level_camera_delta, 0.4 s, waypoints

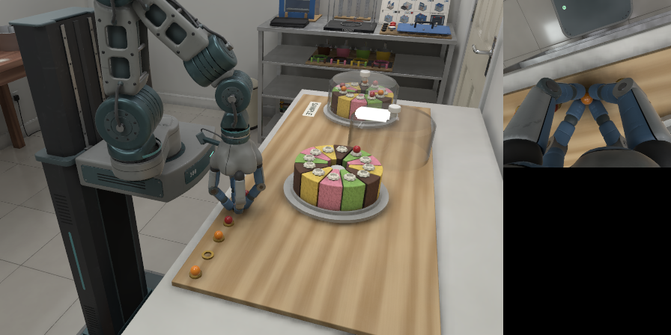R -33 542 804, 0 100 0, 99 0 16, 15, tips 0 -17 157, 16 0 157, 0 17 158, -17 0 158. Base. Camera 574, 0 49 87, 100 0 0

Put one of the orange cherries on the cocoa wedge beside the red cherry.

R525432513500500500485t500502499i497500499m500497498r503500498 B500500500
